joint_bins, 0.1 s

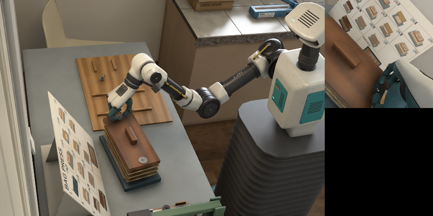R joints 61 -9 79 4 -98 -14, 670 -121 120, -1 0 -100, 93 37 -1, 13, tips 17 27 107, 18 65 108, 7 45 65, -10 42 58, -22 41 52. Torso joints 242. Base. Camera 989 1015 1251, -29 -69 -67, -95 29 12

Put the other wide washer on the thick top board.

127 128 128 128 129 128 0 128 128 128 128 128 128 128 128 128 128 128 128 128 128 128 128 128 128 128
